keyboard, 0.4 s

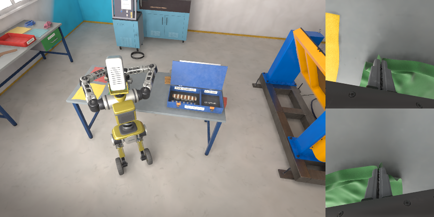R -352 1306 1535, 1 100 7, 99 0 -15, 2. L -536 1305 1562, 1 100 7, 99 0 -14, 2. Base. Camera 1386, 2 73 68, 100 -2 0

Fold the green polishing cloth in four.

R> d2 f11 w13 x2 L> d2 f11 w12 x2
